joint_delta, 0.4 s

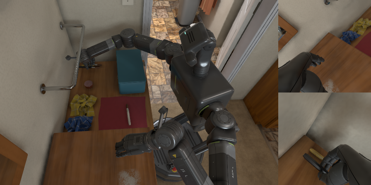R joints 82 59 -83 67 50 -93 113, 528 -576 50, 1 0 -100, -21 -98 0, 11, tips 16 34 124, 20 60 125, 4 59 125, -13 57 122, -28 57 109. L joints 97 62 -53 128 86 -90 40, 417 200 312, 1 0 -100, -91 42 -1, 96, tips 15 12 123, 21 -106 124, 4 -106 125, -13 -107 122, -28 -104 102. Torso joints 185. Base. Camera 503 442 1021, -21 -56 -80, -95 31 3

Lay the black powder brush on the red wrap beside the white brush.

R361460728470376453432489t500513496i500491497m500497499r500498500l500500500 L412467579491470460487500 T511 B500500500
